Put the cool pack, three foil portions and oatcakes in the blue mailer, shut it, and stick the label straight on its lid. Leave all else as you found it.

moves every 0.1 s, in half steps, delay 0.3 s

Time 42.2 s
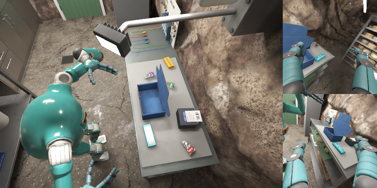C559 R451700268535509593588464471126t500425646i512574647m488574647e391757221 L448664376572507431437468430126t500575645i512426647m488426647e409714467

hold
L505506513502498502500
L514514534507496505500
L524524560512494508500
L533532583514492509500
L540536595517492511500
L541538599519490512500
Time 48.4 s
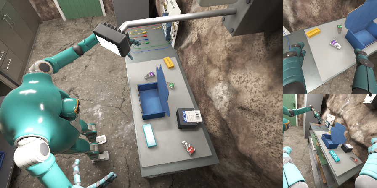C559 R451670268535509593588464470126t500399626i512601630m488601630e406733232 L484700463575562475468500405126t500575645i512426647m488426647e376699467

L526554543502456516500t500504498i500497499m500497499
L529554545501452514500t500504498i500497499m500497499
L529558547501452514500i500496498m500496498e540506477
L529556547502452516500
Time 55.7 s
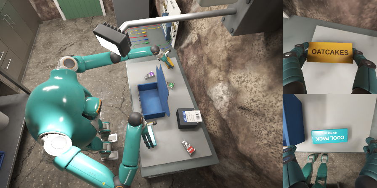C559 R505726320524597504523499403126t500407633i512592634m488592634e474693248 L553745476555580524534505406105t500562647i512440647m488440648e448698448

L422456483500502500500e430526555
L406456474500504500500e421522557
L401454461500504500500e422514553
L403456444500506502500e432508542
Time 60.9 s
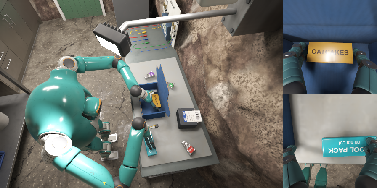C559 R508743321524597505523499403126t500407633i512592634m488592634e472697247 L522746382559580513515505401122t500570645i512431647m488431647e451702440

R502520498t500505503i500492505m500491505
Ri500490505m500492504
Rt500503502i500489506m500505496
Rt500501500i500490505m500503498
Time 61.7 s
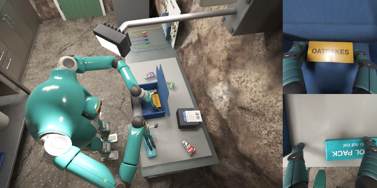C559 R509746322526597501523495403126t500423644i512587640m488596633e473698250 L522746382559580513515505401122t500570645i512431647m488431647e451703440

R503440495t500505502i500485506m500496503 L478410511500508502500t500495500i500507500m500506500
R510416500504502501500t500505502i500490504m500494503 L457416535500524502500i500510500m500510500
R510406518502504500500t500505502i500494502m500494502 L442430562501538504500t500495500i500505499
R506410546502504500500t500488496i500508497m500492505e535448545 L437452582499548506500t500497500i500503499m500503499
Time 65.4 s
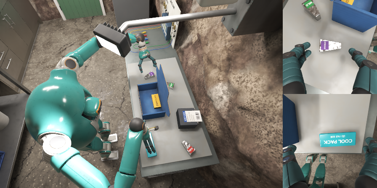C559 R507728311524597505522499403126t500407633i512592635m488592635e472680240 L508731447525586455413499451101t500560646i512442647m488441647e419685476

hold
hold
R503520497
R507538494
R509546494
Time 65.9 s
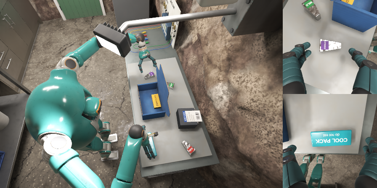C559 R506731307524597505523499403126t500407633i512592635m488592635e467681234 L508731447525586455413499451101t500560646i512442647m488441647e419685476

R509544494
R507540496
R504534499t500503503i500497503m500497502
R504530501t500511508i500489508m500490507
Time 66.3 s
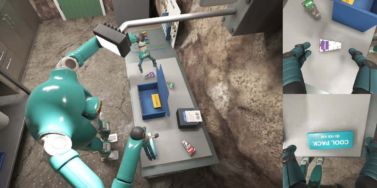C559 R508737306524597504523499403126t500407633i512592635m488592635e466684233 L508731447525586455413499451101t500560646i512442647m488441647e419685476

R502526502t500512508i500488508m500488508
R502516500t500513509i500485509m500487509
R500506500t500501501i500498501m500499501
Rt500505502i500497501m500496501
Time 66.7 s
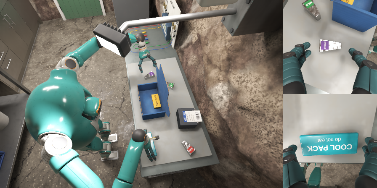C559 R509745305524597504523499403126t500408635i512591636m488591636e466688234 L508731447525586455413499451101t500560646i512442647m488441647e419685476

Rt500511504i500493502m500492502
R500500500t500514506i500491504m500490504
R498484498t500513506i500490504m500491504
R498466498m500491504
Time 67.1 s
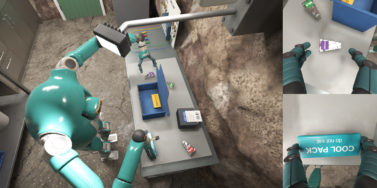C559 R509747305524597505523499403126t500414640i512583642m488585641e465689234 L508731447525586455413500451101t500560646i512442647m488441647e419685476

R501446506
R504436516
R510424535
R517418556500502500500
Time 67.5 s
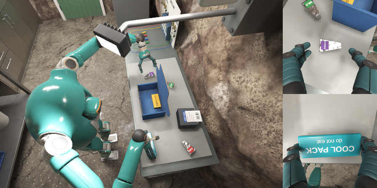C559 R509744305524597504523499403126t500417640i512582642m488583641e466687234 L508731447525586455413499451101t500560646i512442647m488441647e419685476

R515424583
R505440602500504500500
R499452613
R496462618500502500500
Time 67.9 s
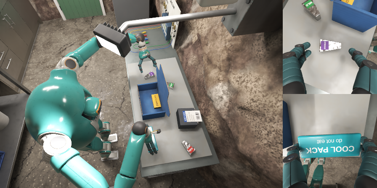C559 R511728312524597504523499403126t500417640i512582642m488583641e472681240 L508731447525586455413499451101t500560646i512442647m488441647e419685476

R492476619500502500500e536480613
R490488619500504500500e527468611
R491498621e518474613
R491504621502502498500
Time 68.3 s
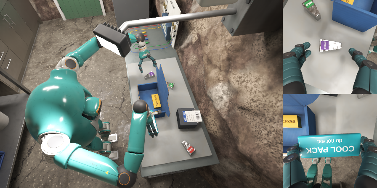C559 R511717336524597504521499402126t500417640i512582642m488583641e483678262 L508731447525586455413499451101t500560646i512442647m488441647e419685476

R492520610502502498500
R492530598500502500500
R495530575500502500500
R497520550502502498500
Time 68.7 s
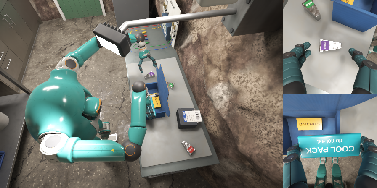C559 R509717362524597503518498402126t500417640i512582642m488583641e487673287 L508731447525586455413499451101t500560646i512442647m488441647e419685476

R499510525
hold
hold
hold
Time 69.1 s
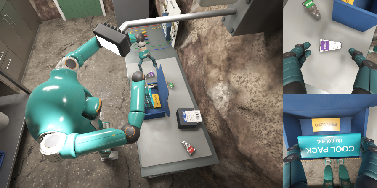C559 R507722377524597502517498401126t500417640i512582642m488583641e485674303 L508731447525586455413499451101t500560646i512442647m488441647e419685476

R497522503
R493544506
R490560509
R490560510
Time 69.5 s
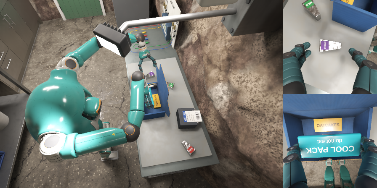C559 R507723379525597503517498401126t500417640i512582642m488583641e484675304 L508731447525586455413499451101t500560646i512442647m488441647e419685476

R492554508
R497540503
R498534500
R498532500t500508504i500493504m500493504
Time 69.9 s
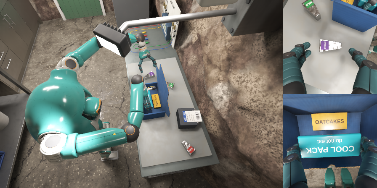C559 R506735381524597503517498401126t500417640i512582642m488583641e483681305 L508731447525586455413499451101t500560646i512442647m488441647e419685476

R498530500t500503501i500498501m500498501
R500528500t500499499i500501499m500501499
R500516500t500498498i500502498m500502498
R500504500t500497498i500503498m500503498
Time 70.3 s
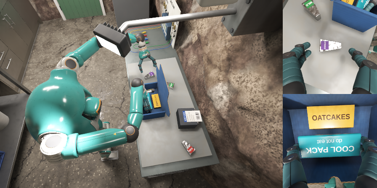C559 R505742382525597503516498401126t500417640i512582642m488583641e483685306 L508731447525586455413499451101t500560646i512442647m488441647e419685476

Rt500497498i500503498m500503498
hold
Rt500498499i500503498 L500504500
Rt500498499m500501499 L500520492502496500500
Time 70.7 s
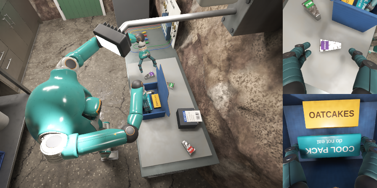C559 R505746382525597503516499401126t500414638i512585640m488586639e482687306 L508731447525586455413499451101t500560646i512442647m488441647e419685476

Ri500502498m500501499 L503538485502494500500
L503542485500494500500
Ri500501499m500501499 L503540487500496500500
Rm500501500 L504534491
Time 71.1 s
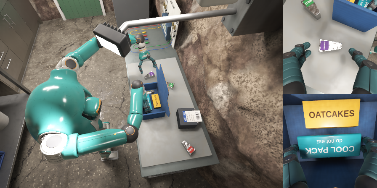C559 R505746382524597503516499401126t500411637i512587638m488587638e482687306 L509734446526586456414500450101t500560646i512442647m488441647e419686476

L505534493t500496500i500504500m500504500
L505532493t500488500i500511500m500512500
L505528493i500511500m500512500
L503516495t500491500i500512500m500512500
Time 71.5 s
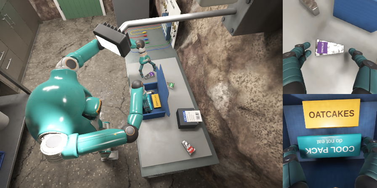C559 R505746382525597503516499401126t500410636i512588637m488589637e482687306 L509742443527586456415500448101t500560646i512442647m488441647e419690475

Lt500495500i500505500m500505500
L500502500t500505500i500501500m500501500
Lt500501500i500502500m500503500
R500496500 L500498500t500497500i500505500m500506500
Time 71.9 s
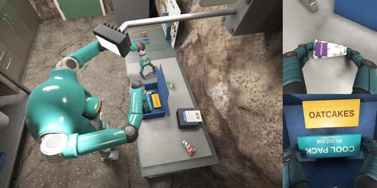C559 R505746382525597503516499401126t500410636i512588637m488589637e482687306 L510746442527586456415500448081t500550646i512452647m488452646e420693474

R500480500 L497480503i500506500m500507500
R500460500 L493460506500498498500t500490500i500510500m500510500
R500440500 L487446499500492498500m500510500
R500426500 L478442486498484500500t500490500
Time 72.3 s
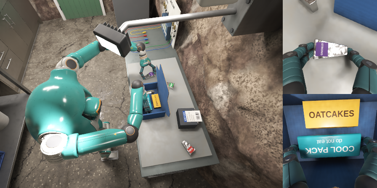C559 R505746382524597503516499401126t500410636i512588637m488589637e482687306 L510746442526586456415500448081t500552646i512453647m488453646e420693474

R503410495e506458499 L469432462500472500500t500490500
R507406486t500504503i500498502m500495503 L462426439500462500500
R516426453502500498500t500512508i500490507m500487508 L463424418498456500500
R525456419501500494500t500512508 L474432405498454500500
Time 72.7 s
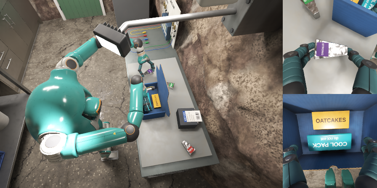C559 R505732382525597503517499401126t500410636i512588637m488589637e483680305 L507735441531586459420500440078t500551646i512456647m488456647e416687477

R530480397500500492500t500512507i500488508m500489507 L488446392498452502500
R527486393502500491500t500511503i500489505m500489504 L500462383498450502500e577510468
R515486394504500489500t500509501i500488503m500489502 L510484383498446502500
R503484395503498487500t500506500i500488501m500489500 L519500385498444500500
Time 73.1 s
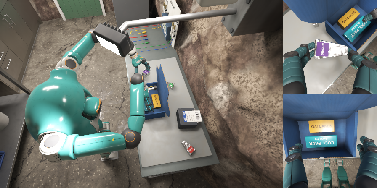C559 R509718369528596503517499401126t500420643i512581643m488579644e486673296 L500720423543586471443501418078t500551645i512456647m488456647e411678480

R504484401501500485500t500502500i500487500m500488500 L523516394498448498500
R511486411501500485500t500501500i500488500m500488500 L524524408498452500500
R514490435502500489500t500506500i500488500m500488500 L519524432498462500500
R513496458t500510500i500488500m500488500 L515518456500474500500
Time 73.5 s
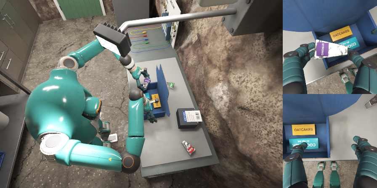C559 R512715347537593506517500402118t500431645i512567647m488565647e485672272 L503717399550586489478500402078t500551645i512456647m488456647e431682469

R508498482500500498500t500511500i500488500m500488500 L508512480500486500500
R503500495t500510500i500488500m500488500
Rt500509500i500488500m500488500
Rt500509500i500488500m500488500
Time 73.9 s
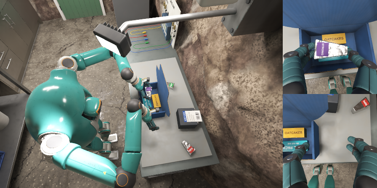C559 R515713334543590507517499401097t500438646i512552647m488551647e481671257 L507721385552586501503500400078t500551645i512456647m488456647e448687453

R500500500t500509500i500488500m500488500
Rt500510500i500488500m500488500
Rt500510500i500488500m500489500
Rt500510500i500495500m500495500
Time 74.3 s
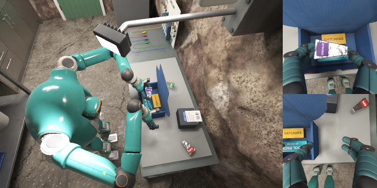C559 R515713334543590507517499401075t500447646i512540647m488539647e481671256 L507722386552586502504500400078t500551645i512456647m488456647e448687452

Rt500511500i500495500m500496500
Rt500512500m500498500
Rt500512500 L498502500
Rt500503499i500496499m500496499 L495522505
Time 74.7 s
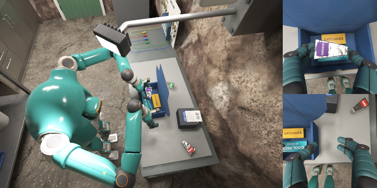C559 R515713334543590507517499401050t500460646i512528647m488527647e481671256 L507722386552586502503500400078t500551645i512456647m488456647e448687452

Rt500503500i500499500m500499500 L491544512
Rt500503499i500498500m500498500 L491552512500502500500
Rt500509498i500495499m500495499 L494546508
Rt500501500i500499500m500499500 L497540505
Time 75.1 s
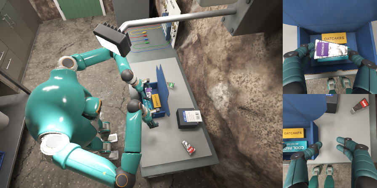C559 R515713334543590507517499401037t500471645i512524646m488524646e481671256 L507725386552586502503500400078t500551645i512456647m488456647e448688453

Rt500500501i500502500m500502500 L498536502t500492500i500505499m500506499
Rt500498501 L500532500t500497500i500502500m500502500
L500528500t500501500i500499500m500499500
L500518500t500502500i500498500m500498500
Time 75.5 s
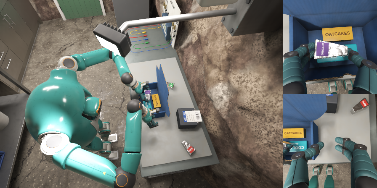C559 R515713334543590507517499401028t500476644i512522646m488521646e481671256 L505734388552586501502500400078t500551645i512456647m488456647e444693455

Lt500503500i500497500m500497500
Lt500504500i500496500m500496500
Lt500507500i500491500m500491500
Lt500503500
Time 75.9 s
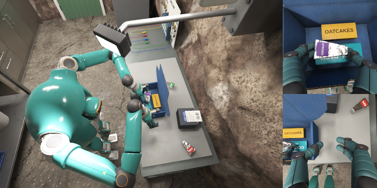C559 R515713334543590507517499401034t500474645i512525646m488525646e481671256 L505740388552586501502500400082t500553645i512454647m488454647e443696455

hold
Lt500498500
R499502506502500498500 L500492500
R502508526502500491500 L500472500
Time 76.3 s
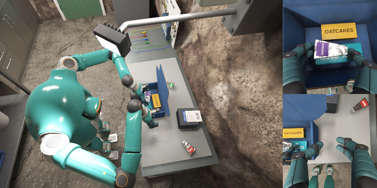C559 R515713334543590507517499401034t500474645i512525646m488525646e481671256 L505739388552586501502500400095t500558645i512446647m488446647e443696455

R504516552503502485500 L500448500t500492500i500505500m500506500
R507524574503502479500 L500424502t500487500i500511500m500512500
R507526583505502476500 L504414518500498498500i500512500m500512500
R505520567506500480500 L509422555501492496500i500512500m500512500
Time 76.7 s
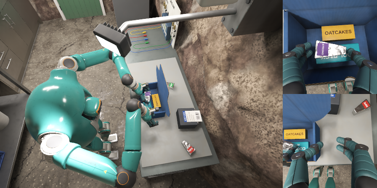C559 R516714338547588508517499401034t500474645i512525646m488525646e482672258 L505735388552586501502500400094t500556645i512445647m488445647e443695455

R504512544503500487500 L513440593501490496500t500496500i500511500m500510500
R501506522502500491500 L516462615501490496500t500497500i500505500m500505500
L515482620501490496500t500495500i500505500m500504500
R500502500500500500500 L513494618501490496500t500501500i500501500m500501500
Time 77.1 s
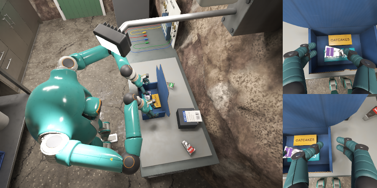C559 R517719352558581509516500401034t500474645i512525646m488525646e485676271 L506721393553585503505500400071t500545645i512456647m488457647e444686458

R502500498 L510496606501492496500t500497500i500504500m500504500
L506498581499494496500t500496500i500501500m500501500
L502498553500496498500t500496500i500503500m500502500
L499498523t500499500i500500499m500500499
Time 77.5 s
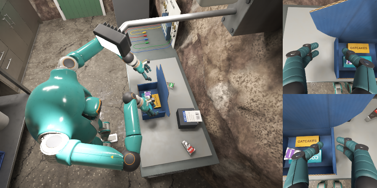C559 R517719355561579510516500401034t500474645i512525646m488525646e485677274 L510715421556583508513500401062t500542646i512463647m488463647e430680471

Lt500499500i500500499m500500499
R500500500 L500500500t500499500i500499500m500499500
hold
R500504500t500504500i500496500m500496500 Lm500500501
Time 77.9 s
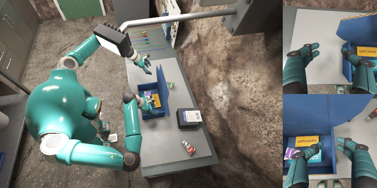C559 R517719354561579510516500401034t500474645i512525646m488525646e485677274 L510715431556582509515500401057t500538646i512465646m488465646e422678475

R501518496t500503499i500498500m500498500
R501534494t500501500i500500501m500500501
R500544492t500501500i500499500m500499500
R500544492500498500500t500505499i500496499m500496499
R501538494t500504501i500495500m500495500
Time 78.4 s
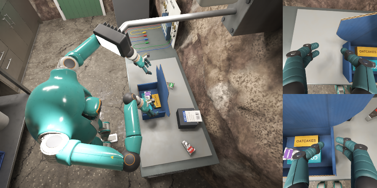C559 R517722354561579510516500401029t500477645i512523646m488523646e485678274 L510715431556582509515500401057t500538646i512464647m488464647e422678475

R501528496t500504500i500495500m500495500
R500516498t500503501i500496501
Rt500505500i500495500m500495500
Ri500495500m500495500
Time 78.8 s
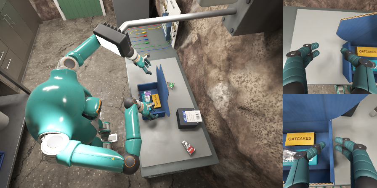C559 R518731352561579510516500401023t500480645i512520646m488520646e484683272 L510715431556582509515500401056t500538646i512464647m488464647e422678475

Rt500505500i500495500
Rt500505500i500495500m500495500
Rt500505500i500495500m500495500
Rt500505500i500500499m500495500
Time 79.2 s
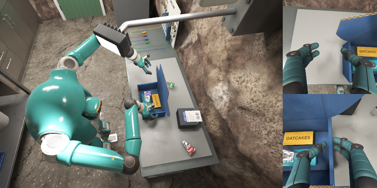C559 R518732352561579510516500401013t500484645i512515647m488515646e484684271 L510715431556582509515500401056t500538646i512464647m488464647e422678475

R502500489t500501499i500498499m500499499
R505500468t500506497i500494498m500495498
R508502447t500511494i500491497m500492496
R511502432t500514493i500490496m500492496
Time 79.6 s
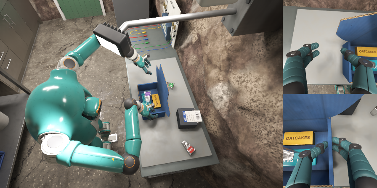C559 R518732352561579510516500401007t500488646i512513647m488512647e484684271 L510715431556582509515500401056t500538646i512464647m488464647e422678475

R513500431t500512494i500493497m500494497
R511500438t500504497i500501499m500502499
R508500455t500493500i500510501m500510501
R505500476t500489500i500513501m500514501
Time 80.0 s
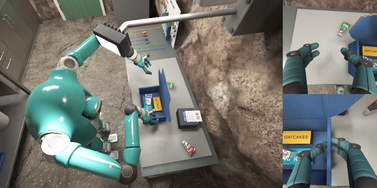C559 R519732343561579511517500401005t500487645i512510646m488509645e482683262 L510715431556582509515500401056t500538646i512464647m488464647e422678475

Rt500489500i500512501m500512502
Rt500491500
R500500500t500497500i500503500
R500488500 L512502506500502500500
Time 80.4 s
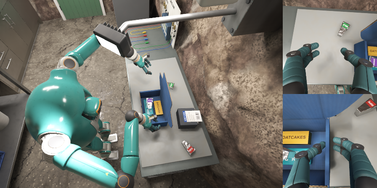C559 R521732334561579510516500401022t500480645i512518646m488518646e479682253 L510715431556582509515500401056t500538646i512464647m488464647e422678475

R500466500t500502500 L533508517500506502500
R503444493500498500500t500493500i500509500m500509500 L560516531502514508500
R510428479500494500500t500484500i500517500m500517500 L591522539501522512500
R521440458500488500500t500476500i500524500m500525500 L605522529501528514500
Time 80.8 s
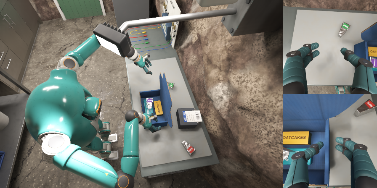C559 R521731334561579510516500401032t500474645i512523647m488523647e479681253 L511715431556582508515500401056t500538646i512464647m488464647e422678475

R535480439500480500500t500473500i500528500m500528500 L606518507501532514500
R544520424500474500500t500478500i500522500m500523500 L600512481501534514500
R560540421502470500500m500514499 L582508446502536516500
R577546425502468498500 L561504416504538518500
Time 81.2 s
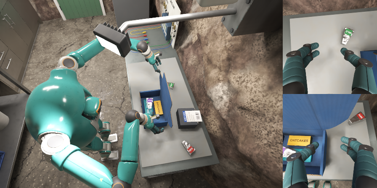C559 R523718330561579513521500402058t500462646i512537647m488536647e477673247 L528719438550587501500501400056t500537646i512464647m488464647e432680469

R589542433502466498500 L532502417503530514500
R596534435502466498500 L512502438502520510500
R595518439502470498500 L501502469
R588506445502474498500i500501500 L500500490
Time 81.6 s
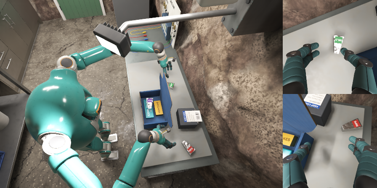C559 R538726312556578528544500410101t500440646i512558647m488558647e467673233 L546721425536593490471501404056t500537646i512464647m488464647e451678451

R570498457502480498500
R548498469500486498500
R525498484498492498500
hold
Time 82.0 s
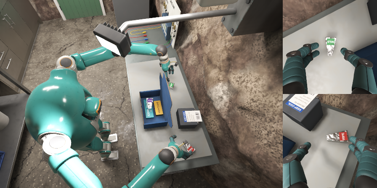C559 R555729301550577539560501420101t500440646i512558647m488559646e467675233 L547722419532594488465500406056t500537646i512464647m488464647e456677444

hold
hold
L502524498
L505548495
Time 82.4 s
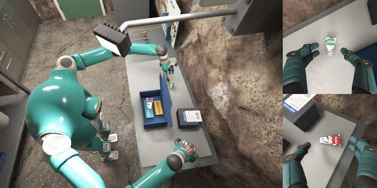C559 R562729297548577542565500424102t500440646i512559647m488559646e469677235 L547722419532594488465500406056t500537646i512464647m488464647e456677444

L505562495498498500500
R500500500 L507560494
L503558495500498500500
L503550497
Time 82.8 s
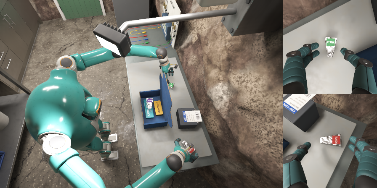C559 R562729297548577542565500424102t500440646i512559647m488559646e469677235 L547727419532594488465500406056t500537646i512464647m488464647e456679443

L502542498
L502538500t500496500i500504500m500505500
L500534500t500488500i500512500m500512500
L500532500t500488500i500512500m500512500
